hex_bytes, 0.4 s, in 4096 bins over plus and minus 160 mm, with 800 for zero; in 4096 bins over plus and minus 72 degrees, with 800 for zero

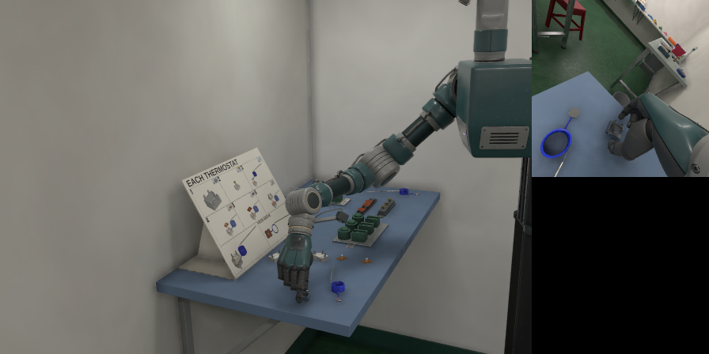R 60 620 1170, -1 100 0, -27 -1 -96, 27, tips 15 17 124, 15 76 125, 6 43 75, -10 40 66, -21 39 59. Base. Camera 642, -1 27 96, 100 5 0

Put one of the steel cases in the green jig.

8037FF82D800800800B79800800800800800800800800800800800800800800800800800800
